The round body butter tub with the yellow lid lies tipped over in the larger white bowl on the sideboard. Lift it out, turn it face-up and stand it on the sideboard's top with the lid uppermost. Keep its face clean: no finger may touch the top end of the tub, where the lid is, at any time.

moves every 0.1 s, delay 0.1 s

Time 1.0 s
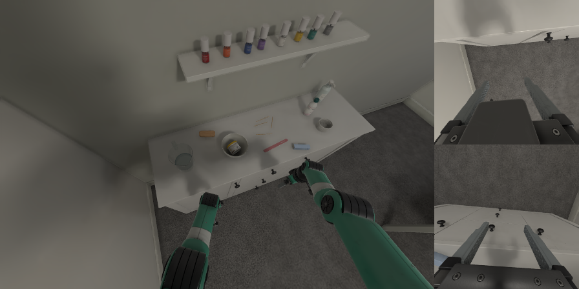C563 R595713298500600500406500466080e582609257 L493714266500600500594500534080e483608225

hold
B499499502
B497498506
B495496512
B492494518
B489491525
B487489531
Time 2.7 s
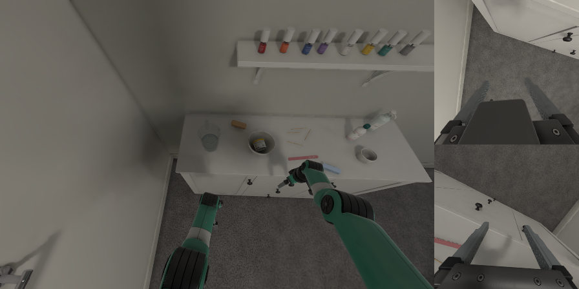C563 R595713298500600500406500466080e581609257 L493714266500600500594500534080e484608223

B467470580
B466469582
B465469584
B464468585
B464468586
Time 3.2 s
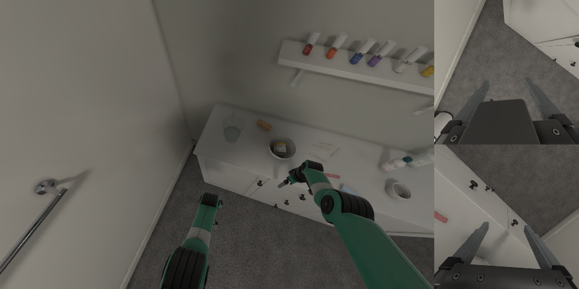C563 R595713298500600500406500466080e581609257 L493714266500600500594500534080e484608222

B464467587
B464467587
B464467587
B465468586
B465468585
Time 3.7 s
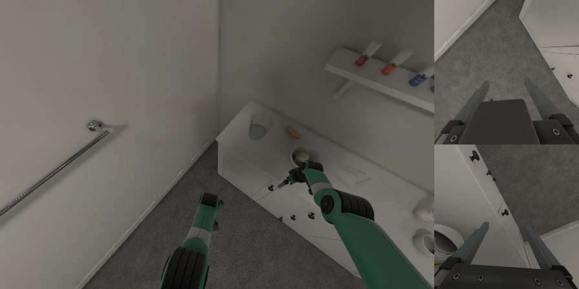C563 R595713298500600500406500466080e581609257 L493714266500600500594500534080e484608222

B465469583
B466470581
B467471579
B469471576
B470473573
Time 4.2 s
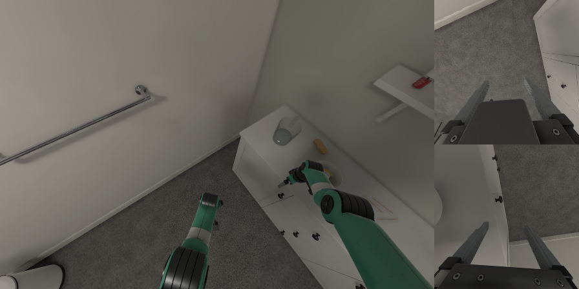C563 R595713298500600500406500466080e582609257 L493714266500600500594500534080e484608223

B471474569
B472476565
B474478561
B476480556
B479482551
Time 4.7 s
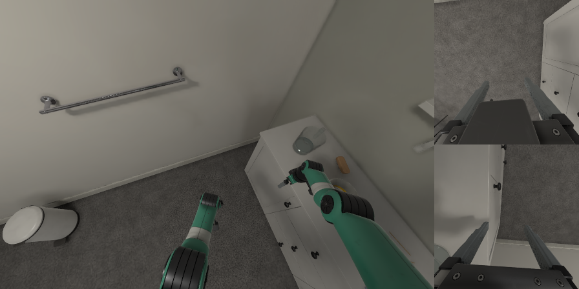C563 R595713298500600500406500466080e582609257 L493714266500600500594500534080e484608223

B481483546
B483485541
B485488535
B487490529
B490492523
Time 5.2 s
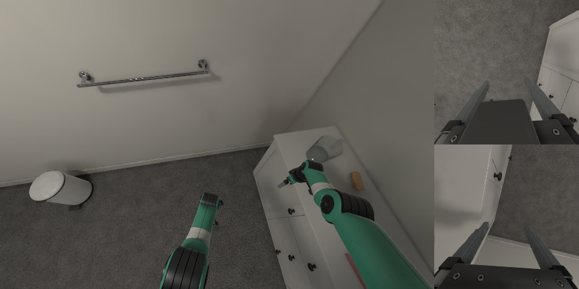C563 R595713298500600500406500466080e582609257 L493714266500600500594500534080e484608224

B492494517
B495496510
B498498504
hold
hold
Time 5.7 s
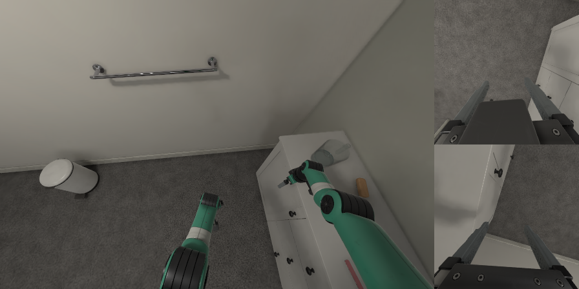C563 R595713298500600500406500466080e582609257 L493714266500600500594500534080e483608225

hold
hold
R500502500 L500502500e500502500
R500506500e500506500 L500506500e500506500
R500511500e500511500 L500511500e500511500
R500516500e500516500 L500517500e500516500
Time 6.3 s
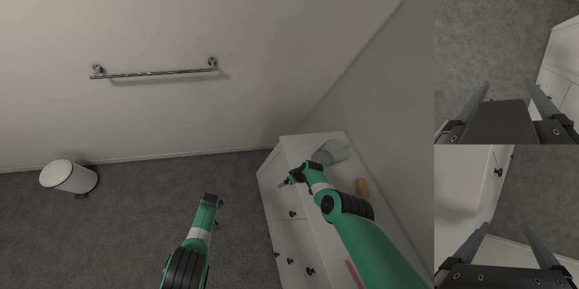C563 R595713298500600500406500466080e582609256 L493714266500600500594500534080e483608225

R500521500e500522499 L500522500e500523499
R500527500e499528497 L500527500e499530495
R500531500e498532495 L500531500e498535493
R500534501e498533495 L500533501e498535493
R500531501e499530498 L500531501e499531497
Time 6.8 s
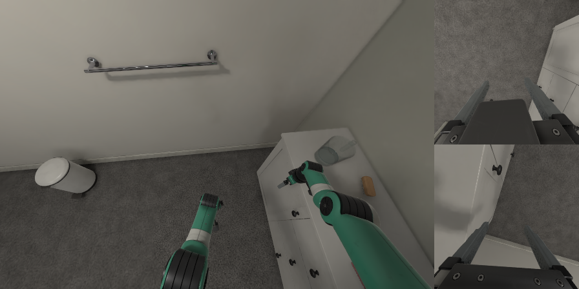C563 R595714298500600501406501466080e581611255 L493715265500600500594500534080e483611223

R500530501e500528499 L500530501e500528499
R501529502e500528499 L501530501e500528499
R501529502e500528499 L501529501e500528499
R501529501e500528500 L500529501e500528499
R500529501e500527500 L500528502e500527500
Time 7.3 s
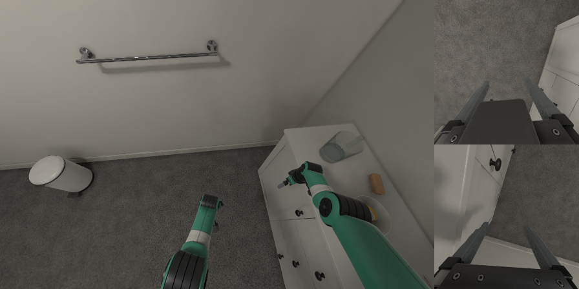C563 R595714298500600501406501466080e581611255 L493715265500600501594500534080e483611222

R500529501e500527500 L500528502e500527500
R500529501e500527500 L500529501e500527500
R501529502e500528500 L500529501e500527500
R501528502e500528500 L500529501e500527500
R501528501e500527500 L501528501e500527500
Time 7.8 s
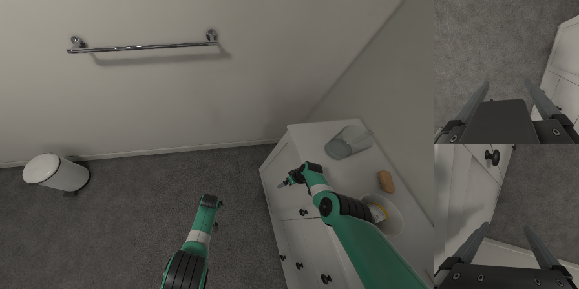C563 R595714298500600501406501466080e581611255 L493715265500600501594500534080e483611223

R500530501e500528499 L501529501e500528499
R500529501e500528500 L501529501e500528499
R500529501e500528499 L500529501e500528499
R500528501e500527500 L500529501e500527500
R500529501e500528500 L500529501e500528500
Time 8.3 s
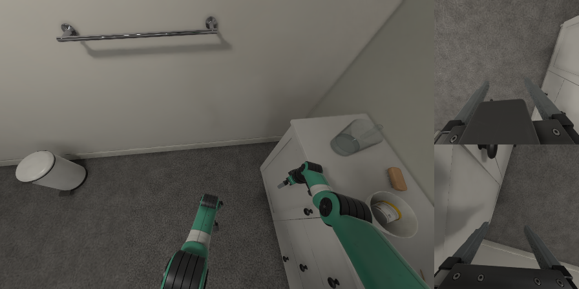C563 R595714298500600501406501466080e581611255 L493715265500600501594500534080e483611223

R500529501e500527500 L500529501e500527500
R500530501e500528499 L500529501e500528499
R501528501e500527500 L500528501e500527500
R501525501e501525501 L500525501e501524502
R501520501e502519505 L500521501e502516508
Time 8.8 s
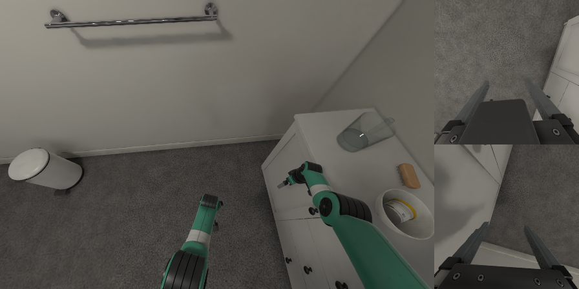C563 R595714298500600501406501466080e581610255 L493715265500600500594500534080e483610223

R500515501e501513505 L500515501e502510507
R500509501e501507503 L500508501e501505504
Le500503501
hold
hold
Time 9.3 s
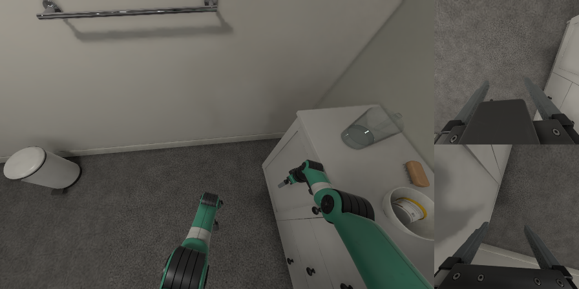C563 R595713298500600500406500466080e582609257 L493713266500600499594500534080e483608225

hold
R501501503501499498500
R502503508504498496500
R504504515507496492500e488517487
R506504520510494488500e484525479 Le500502499
R506502521513493485500e480530472 Le500503498
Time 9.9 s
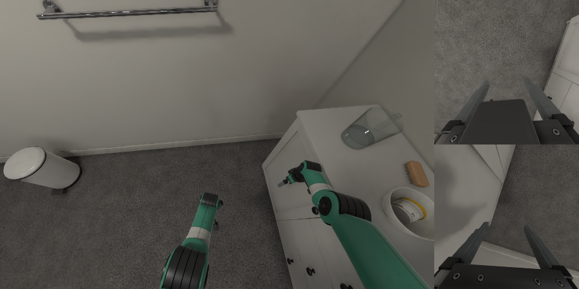C563 R596714301506600506407508464080e578614253 L493713266500600500594500534080e484607226

R505499521514492484500e481527471
R505496519515492484500
R504493517516492484500
R503490515516492484500
R502487512516492485500
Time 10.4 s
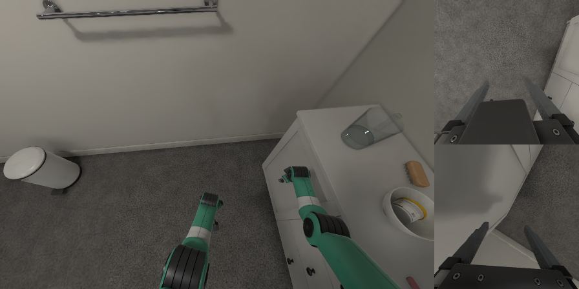C563 R598712310527592529417538458080e571625240 L493713266500600500594500534080e484607226

R502484510516492485500
R502481508516491485500
R502478506516491485500
R501476505516491486500
R500473504517491486500
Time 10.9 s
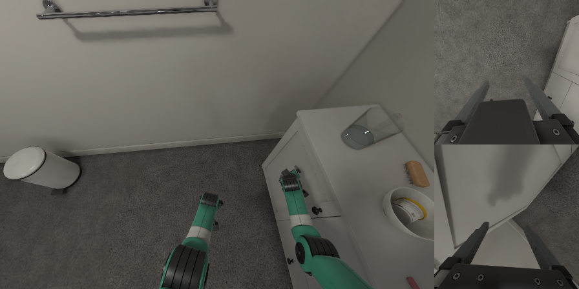C563 R599704314541574554435565461080e567632226 L493713266500600500594500534080e484607226

R500470502517490487500
R500468500516489487500
R500465499516489487500
R501462499516489487500
R501459498516488488500
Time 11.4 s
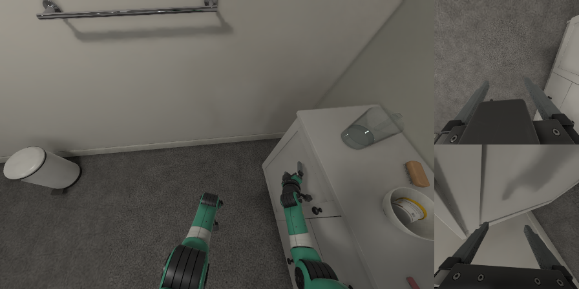C563 R599691315543549576455584471080e565635211 L493713266500600500594500534080e484607226

R501457497515486488500
R502454497515486489500
R503452496515485489500
R505449497514485489500
R510448497513484489500
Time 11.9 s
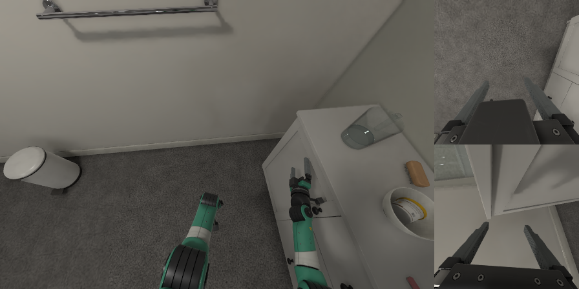C563 R599671313531523592476596484080e563636201 L493713266500600500594500534080e484607226

R517446498512484489500
R528450499507483490500
R538454498502482491500
R546462496496482493500
R550468493492483494500
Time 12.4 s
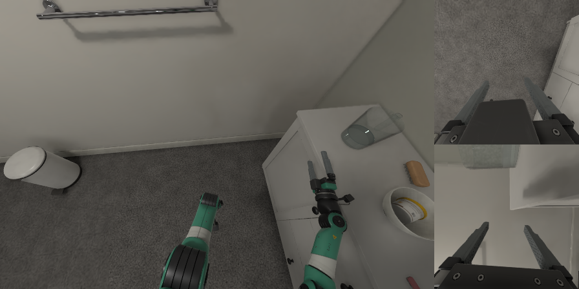C563 R610649313509509599494599492080e568635206 L493713266500600500594500534080e484607226

R552472490488485495500
R554475486485486495500
R555478482483487496500
R554480478481488496500
R552481474480489496500
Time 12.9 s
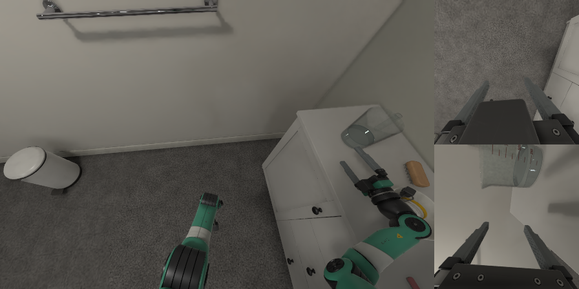C563 R634637307488528595505596472080e594628218 L493713266500600500594500534080e484607226

R551481471479489496500 L500500500
R548482467479490496500
R545484464479491496500
R541487460478492496500
R539489457478493496500
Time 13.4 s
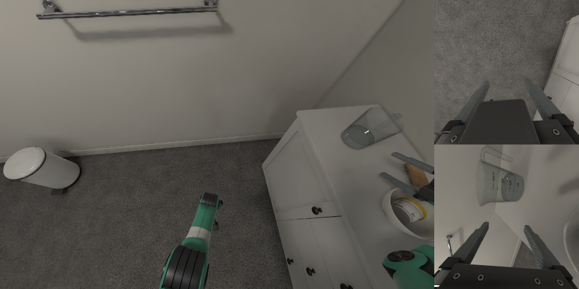C563 R656630293477557579517582446080e619608222 L493713266500600500594500534080e483607225

R535493454478493496500
R532498452478494496500
R527503451478494496500
R522507451478494497500
R517510453479494497500
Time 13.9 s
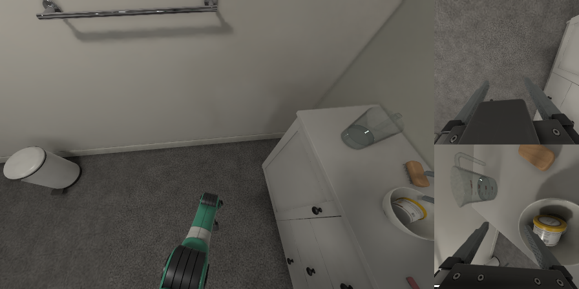C563 R670628272474580554527559424080e632587222 L493713266500600500594500534080e483607225

R511512457480494498500
R506513465482494498500
R501513474484495499500
R498511485487496499500
R497509493491497499500
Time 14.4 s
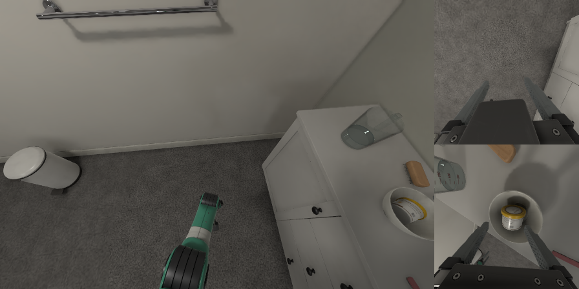C563 R674633256473592527535536414080e634579223 L493713266500600500594500534080e484607225

hold
R499502499498500500500
hold
hold
hold
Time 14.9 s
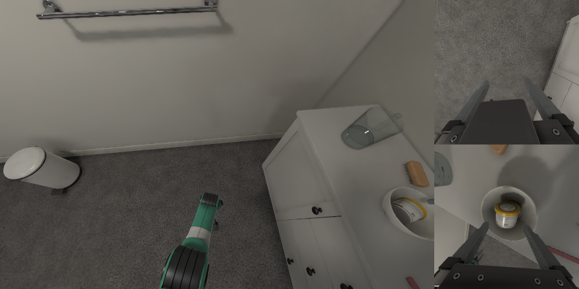C563 R673635255473594521537530412080e634579224 L493713266500600500594500534080e484607225

R499503501
R498508502
R495515504
R494520505501499501500
R492523506
R492524506501499501500
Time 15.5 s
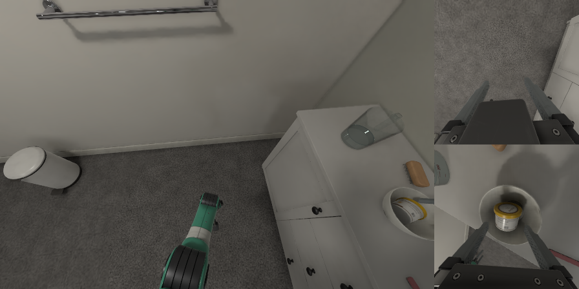C563 R671641256472593521537531413080e633582224 L493713266500600500594500534080e484607225

R492525506
R493524506
R494521505
R495518505
R496515504
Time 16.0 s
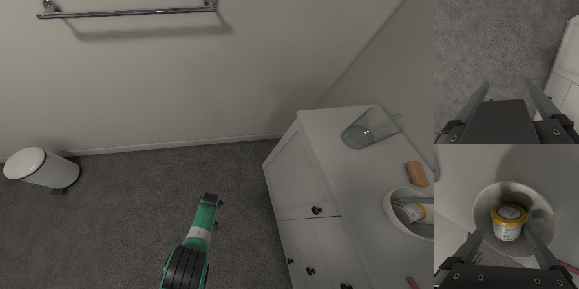C563 R668651259471593522538532413080e630587225 L493713266500600500594500534080e484607225

R497512503
R498508502
R498505501
hold
hold
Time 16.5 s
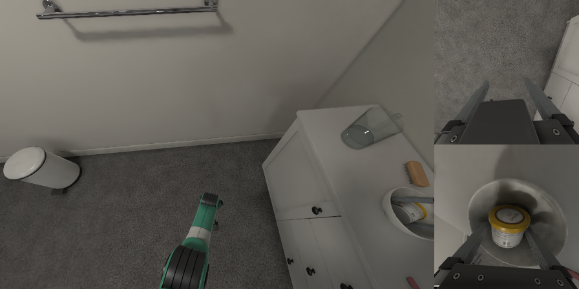C563 R667655260471593522538532413080e630589226 L493713266500600500594500534080e484607225

hold
R501500500500500500493
hold
hold
R500500500500500500493
hold
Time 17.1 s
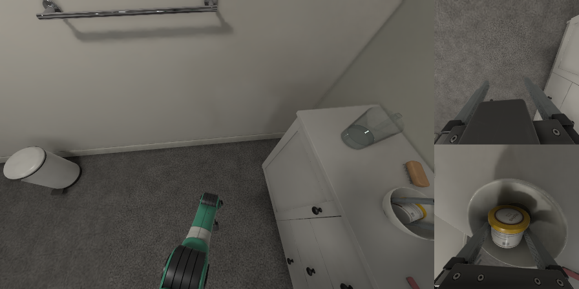C563 R667655260471593522538532413069e630589226 L493713266500600500594500534080e484607225

R500500500500500500493
hold
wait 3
R499496500
R500491500
R503480502502499499500
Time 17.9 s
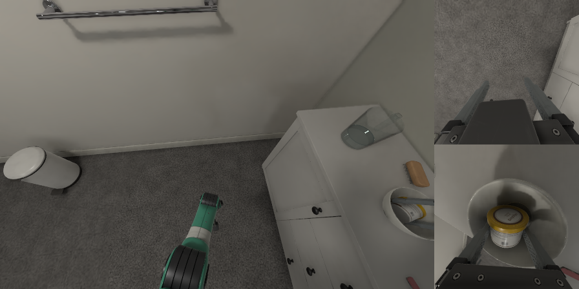C563 R667655260471593522538532413069e630589226 L493713266500600500594500534080e484607225

R507470505505498498500
R513461511508497494500
R517458518511497491500
R517460526513496487500
R514466531514496486500
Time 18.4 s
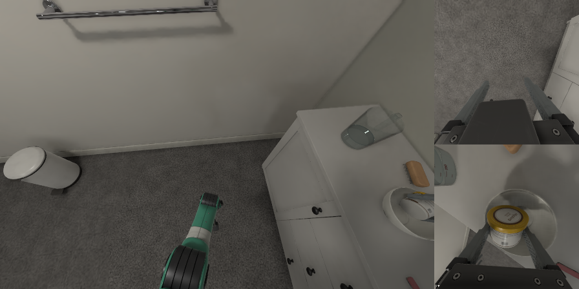C563 R671640264478593530543537418069e630589225 L493713266500600500594500534080e484607225

R506476534514496484500
R499485535514496483500
R490495534514496482500
R484501532514496482500
R480506529513496481500
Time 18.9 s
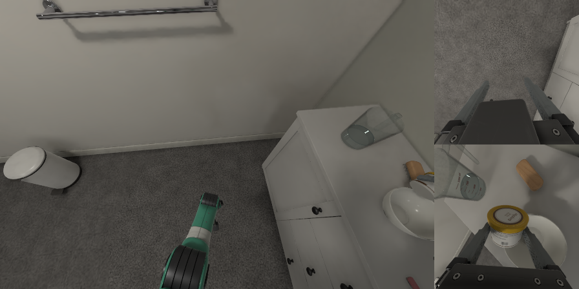C563 R672632279499587549558540429069e621602227 L493713266500600500594500534080e484607225

R477509528513497481500
R476513526512497481500
R476515523512497481500
R477517521511497480500
R477518520511497480500
